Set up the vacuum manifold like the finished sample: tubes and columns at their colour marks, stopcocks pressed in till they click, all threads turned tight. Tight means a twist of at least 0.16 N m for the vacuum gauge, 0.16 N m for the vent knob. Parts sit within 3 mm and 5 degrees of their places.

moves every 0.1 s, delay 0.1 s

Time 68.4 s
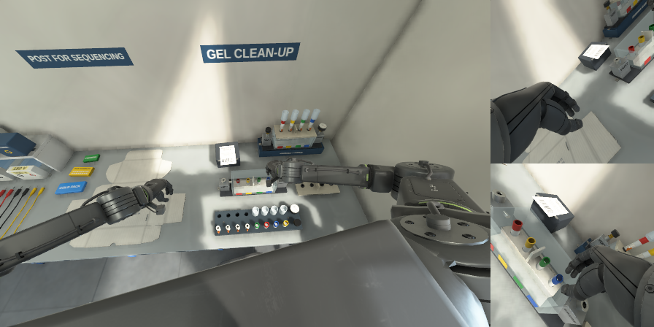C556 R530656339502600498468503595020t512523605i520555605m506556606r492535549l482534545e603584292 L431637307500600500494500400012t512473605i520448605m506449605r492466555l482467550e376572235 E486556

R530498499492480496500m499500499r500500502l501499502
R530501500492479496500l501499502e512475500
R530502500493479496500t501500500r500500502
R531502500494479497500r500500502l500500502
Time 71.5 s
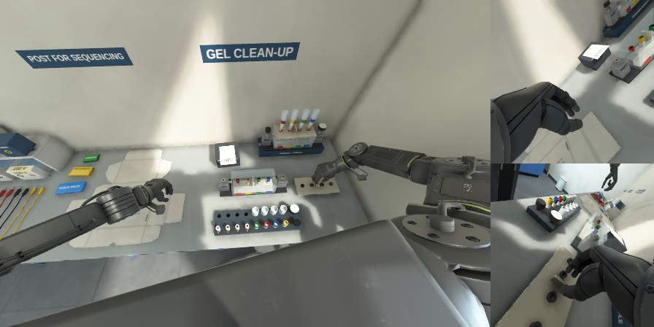C556 R586667338500600500400500493022t513522605i520556605m505557605r492533555l482533550e612574287 L431637307500600500494500400012t512473605i520448605m506449605r492466555l482467550e375572235 E486556

hold
R500507499t500504499i500498500m500498500e495503505
R500514499501501500500t500506499i500496500m500496500
R500519499
R500518499t500504500i500496500m500496500
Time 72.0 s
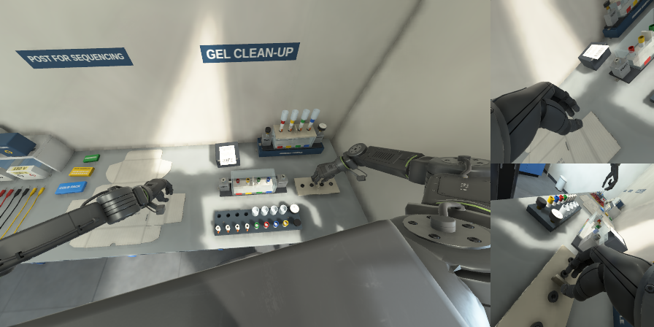C556 R587669338500600500400500493017t513525604i520555605m505555605r492533555l482533550e611575288 L431637307500600500494500400012t512473605i520448605m506449605r492466555l482467550e375572235 E486556

R500512499i500496500m500496500
Rt500503500i500496500m500496500
Rt500503500i500495500m500496500
Rt500503500i500495500m500496500
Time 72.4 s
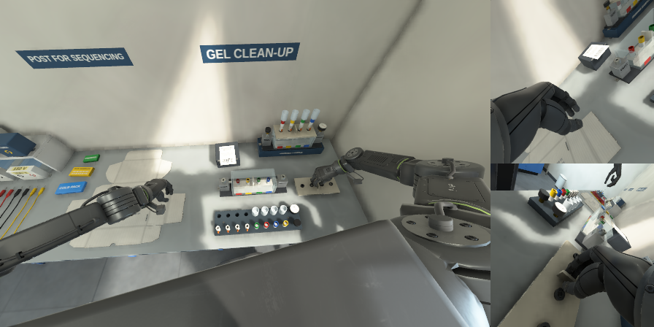C556 R587674338500600500400500493008t513529604i520550605m505550605r492533555l482533550e608579289 L431637307500600500494500400012t512473605i520448605m506449605r492466555l482467550e375572235 E486556

Rt500503500i499495500m500496500
Rt500501500i499501500m500495500
Ri499498500m501500500
R500498499t500507498i499496499m500498499r500500499
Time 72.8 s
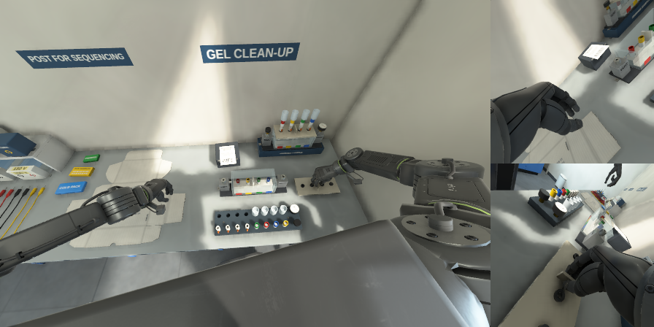C556 R587674338500600500400500494003t513530605i520547606m505547606r492533555l482533550e608579289 L431637307500600500494500400012t512473605i520448605m506449605r492466555l482467550e375572235 E486556

R500486499t501512495i499493497m500496497r500500498l500500498
R500471499t501514495i499493497m499494497r500500497l501500498
R499454499
R496444499i498493498m499493497r500500498l501501498
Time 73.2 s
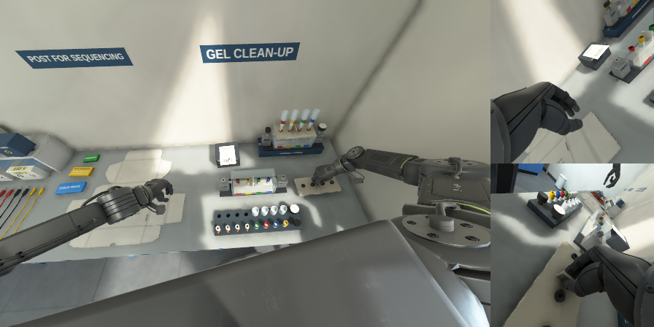C556 R587668338500600500400500493001t513532604i520546605m505547605r492533553l482533548e612573287 L431637307500600500494500400012t512473605i520448605m506449605r492466555l482467550e375572234 E486556

R486442498r500500498
R472447499501500501500r500500498l500500498
R456462499
R445478499502500501500i499492497r500500498l500500498
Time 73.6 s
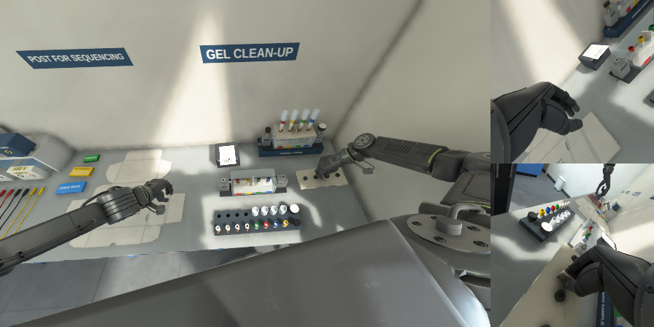C556 R582652338500600501400500494001t512532604i519546606m504546605r492533551l483533546e617565283 L431637307500600500494500400012t512473605i520448605m506449605r492466555l482467550e375572235 E486556

R438490499e493503512
R436494499502500501500e489505518
R435496499502500501500t502513495r500501498l500501499e486509520
R435496499503500502500e484511521
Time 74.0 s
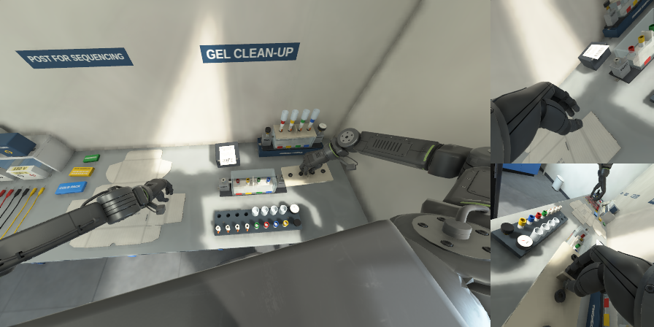C556 R563646338500600503400500494001t512532604i520545606m504546605r492533550l482533544e616564286 L431637307500600500494500400012t512473605i520448605m506449605r492466555l482467550e375572235 E486556

R435497499
R435497498502500501500
R435496499502500501500
R436496499503500501500r499501499l500501499
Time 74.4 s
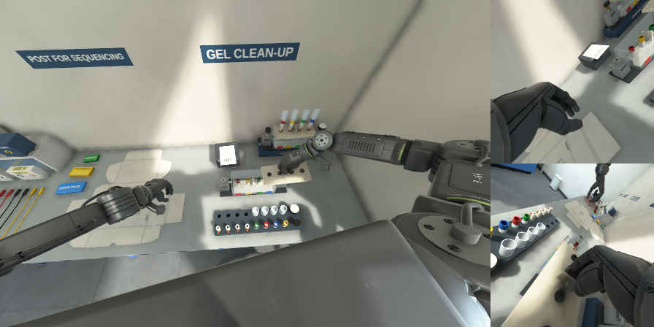C556 R538646338499600505400499493001t513532604i520545606m504546605r492534548l482534544e608569295 L431637307500600500494500400012t512473605i520448605m506449605r492466555l482467550e375572235 E486556

R439496499
R444498498502500501500e470510525
R455499498502500501500e473508521
R467501499e478506516
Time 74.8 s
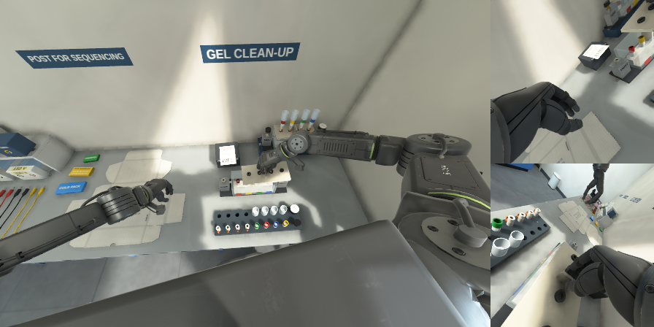C556 R517645338498600508400499493001t513532604i520545606m504546605r491535547l482535543e598573304 L431637307500600500494500400012t512473605i520448605m506449605r492466555l482467550e376572234 E486556

R482504499
R492507499
R499506498
hold
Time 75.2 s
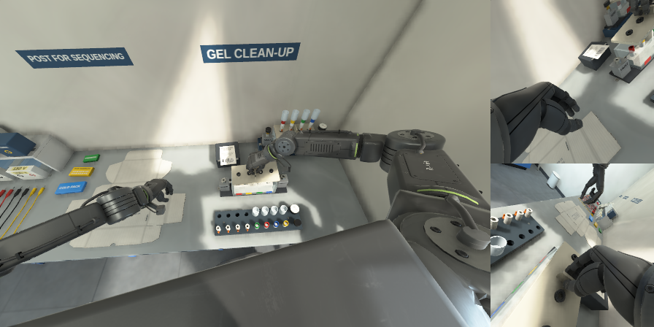C556 R510647338498600509400498493001t513532604i520545606m504546605r491535547l482535543e595574306 L431637307500600500494500400012t512473605i520448605m506449605r492466555l482467550e376572234 E486556

R501500499
hold
hold
R500500499
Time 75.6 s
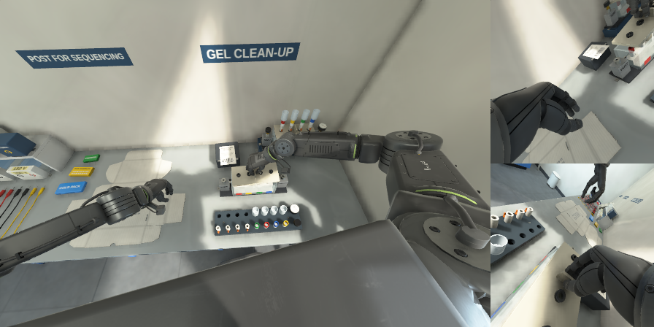C556 R510648338498600509400498493001t513532604i520545606m504546605r491535547l482535543e594575306 L431637307500600500494500400012t512473605i520448605m506449605r492466555l482467550e375572234 E486556

R500502498501501502500
R500504498501501503500
R500506498501501503500
R500506498501501503500
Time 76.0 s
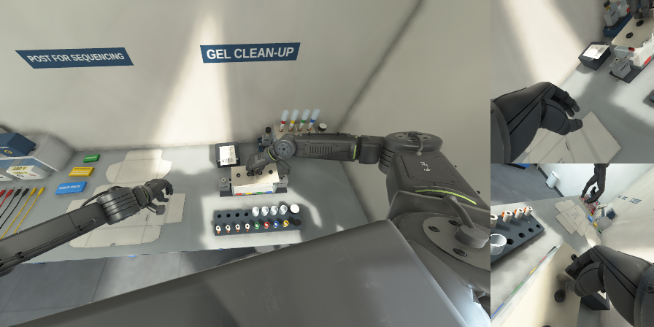C556 R510649338496599509400497494001t513532604i520545606m504546605r491535547l482535543e595576305 L431637307500600500494500400012t512473605i520448605m506449605r492466555l482467550e376572234 E486556

R500506499
R500506499
R500506499
R500504497
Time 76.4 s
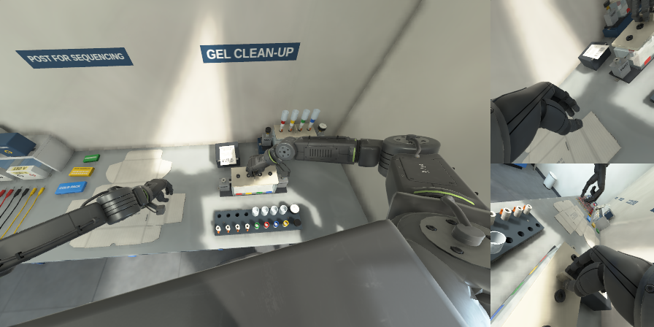C556 R510651338494599510400494495001t513532604i520545606m504546605r491535547l482535543e595577305 L431637307500600500494500400012t512473605i520448605m506449605r492466555l482467550e376572234 E486556

R499502496500500501500
R498500495
R497499495499500501500
R498500497497500501500
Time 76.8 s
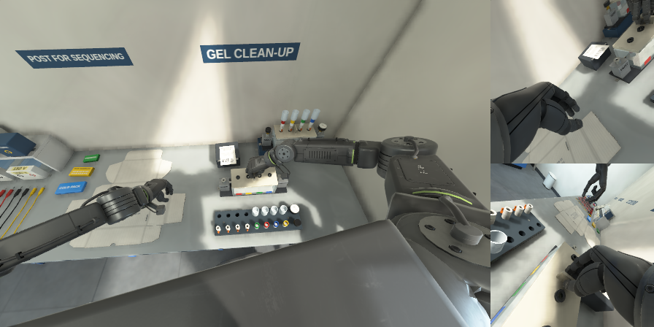C556 R510653337493599510400493495001t513532604i520545606m504546605r491535547l482535543e594578304 L431637307500600500494500400012t512473605i520448605m506449605r492466555l482467550e376572234 E486556

R499502499495500501500
R500504501494500501500
R500505502495500500500
R500505501496500500500
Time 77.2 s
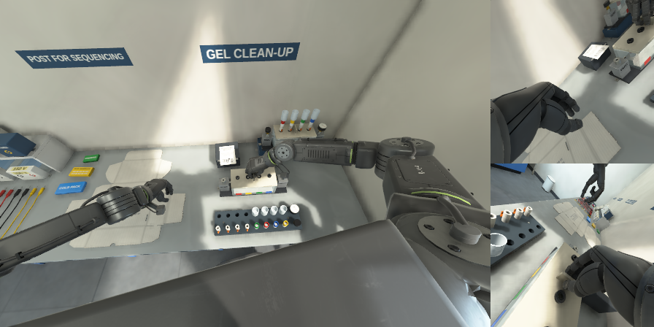C556 R509653337492600505400492495001t512531604i520545606m504545605r491535547l482535543e593579305 L431637307500600500494500400012t512473605i520448605m506449605r492466555l482467550e375572234 E486556

R500503500
Rt503513496i498493497r500501500
hold
hold
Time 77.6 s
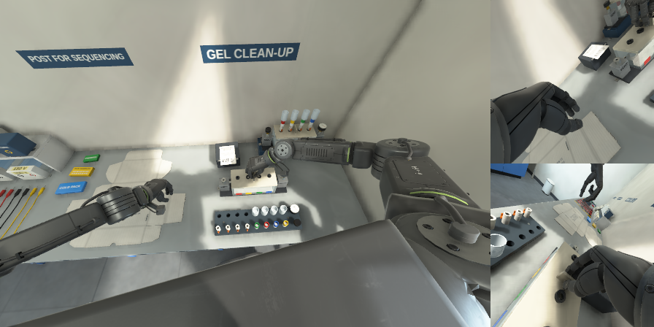C556 R509654338492600502400492496001t513531604i520545605m504545605r491536547l482535543e592580305 L431637307500600500494500400012t512473605i520448605m506449605r492466555l482467550e375572235 E486556

R500501499t502509497i499495498m500497498
R500500499t500502500i500499500m500499500
R500499499t500499500i500501500m500501500
R501498499t500499500i500502500m500502500
R503488499500501500500t500498500i500502500m500502500
R506478498500503500500t500498500i500503500m500503500
R511476497500509499500t500497500i500503500m500503500
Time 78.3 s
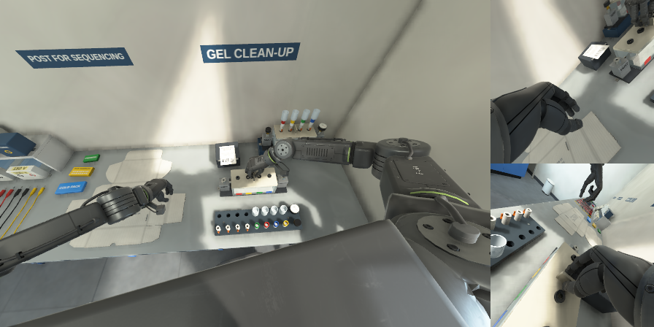C556 R510652338492600502400492496006t512529605i520547606m504548605r491536547l482535543e594578305 L431637307500600500494500400012t512473605i520448605m506449605r492466555l482467550e376572234 E486556

R515480496499516499500t500499500e518481494
R517485497499520498500i500503500m500502500r500499503l500499503
R518488496499521498500
R518490496499521498500m501501500r500499506l501498505
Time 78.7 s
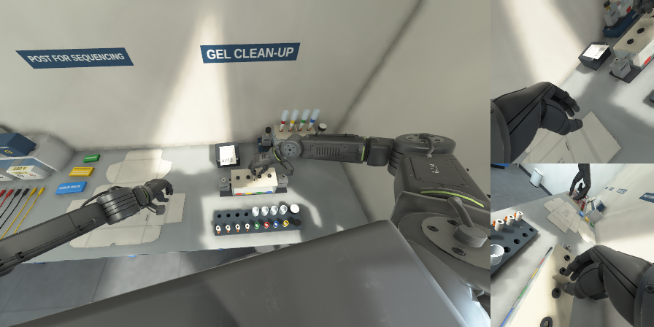C556 R514646337494600502401493511010t512527605i520550606m504550605r491536548l482535543e599573303 L431637307500600500494500400012t512473605i520448605m506449605r492466555l482467550e375572235 E486556

R518490496499522499500r500499504l500500503
R518489495499522499500r500499504
R519489495499522499500l500500501
R519489496499522498500r500500502l500500501
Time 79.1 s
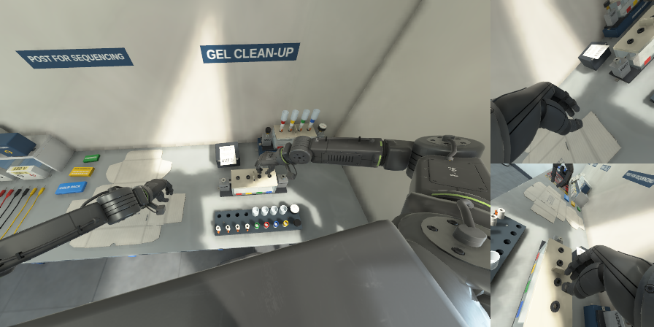C556 R521642336496600503408496539011t512527605i520551606m505551605r492534554l482534548e607570296 L431637307500600500494500400012t512473605i520448605m506449605r492466555l482467550e376572235 E486556

R519490497499522498500
R519490497498522499500l500500501
R519491496498522499500
R519492496499519499500
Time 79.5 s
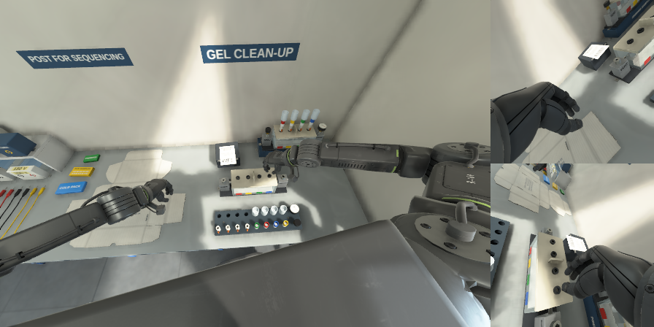C556 R527639335499600502419498559011t512527605i520551606m505551605r492534555l481534549e610570292 L431637307500600500494500400012t512473605i520448605m506449605r492466555l482467550e375572235 E486556

R517494496499516499500
R512496497499510499500
hold
hold
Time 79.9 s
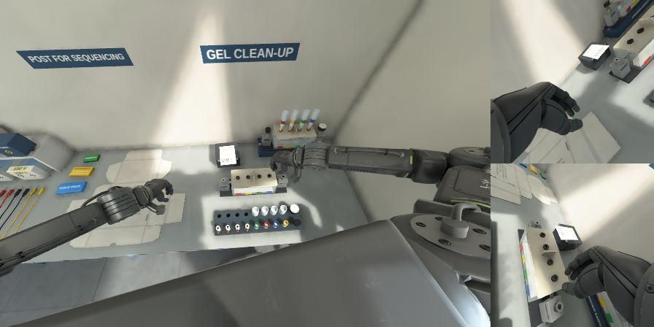C556 R533637334500600500433500574011t512527605i520551606m505551605r492534555l481534549e613568288 L431637307500600500494500400012t512473605i520448605m506449605r492466555l482467550e375572235 E486556

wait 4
R501500498
hold
hold
hold
B500501499
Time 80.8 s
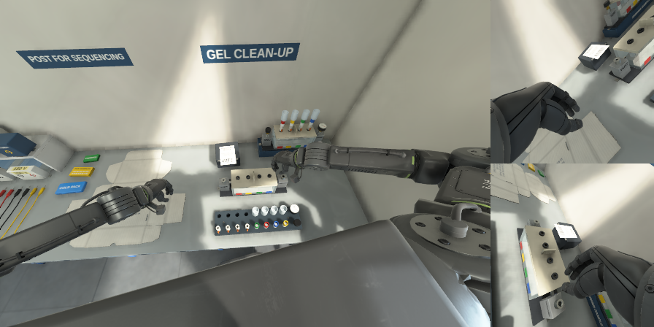C556 R533637334500600500434500575011t512527605i520551606m505551605r492534555l481534549e614568288 L431637307500600500494500400012t512473605i520448605m506449605r492466555l482467550e375572235 E486556

B498506490
B496515474
B494525457
B493533444
